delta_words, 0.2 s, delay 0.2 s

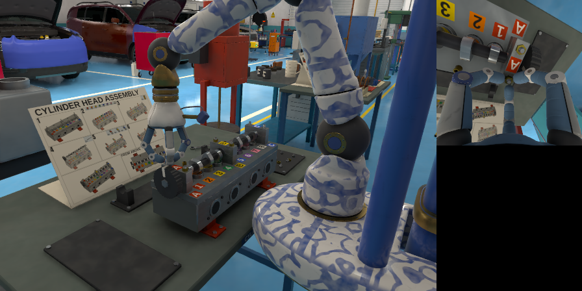R -114 325 703, 2 99 -14, -70 -9 -70, 18, tips 0 -17 132, 15 8 132, -15 8 133. Base. Camera 507, 1 37 93, 100 -2 0

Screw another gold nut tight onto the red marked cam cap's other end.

R right 0 tipnear 1 ccw 52 tipleft 7 close 1t500500500i500500500m500500500 B500500500
